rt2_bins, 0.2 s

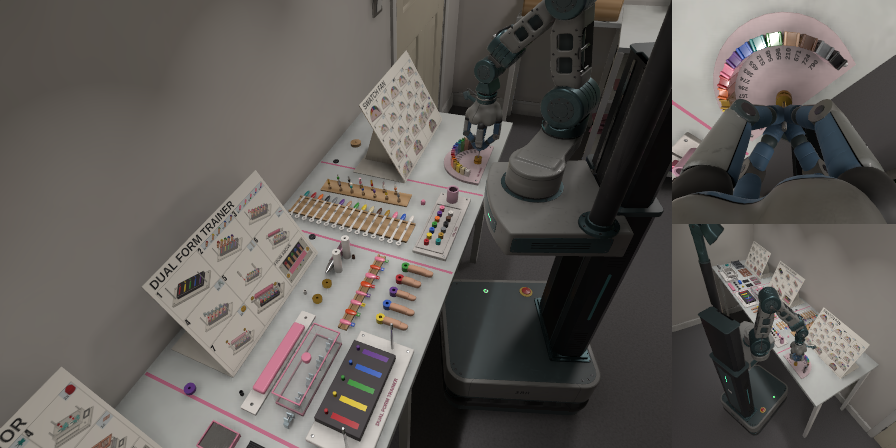R 153 -289 862, 0 0 -100, -96 28 0, 0, tips 0 -10 157, 10 0 157, 0 10 157, -10 0 157. Base. Camera 405 1003 1721, 15 -72 -68, -99 -11 -10

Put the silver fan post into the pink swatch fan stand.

0 128 128 128 128 128 128 247 128 123 129 134 128 130 128 134 130 123 128 130 128 128 128
